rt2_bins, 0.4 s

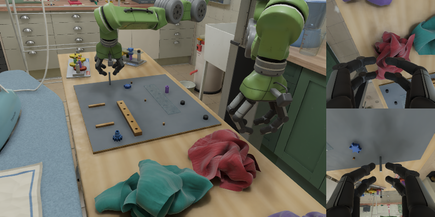R 587 -59 86, -7 -48 -87, 99 -16 1, 21, tips 18 -19 147, 18 19 147, -18 19 147, -18 -19 147. L 378 535 124, 0 0 -100, 95 -32 0, 17, tips 18 16 131, 18 -16 131, -18 -16 130, -18 16 130. Base. Camera 787 893 454, -37 -79 -49, -91 40 4

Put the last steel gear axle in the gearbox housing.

0 132 127 134 204 115 80 211 128 128 128 128 128 128 128 128 128 128 128 128 128 128 128 128 128 128 221 128 128 128 128 128 128 128 128 128 128 128 128 128 128 128
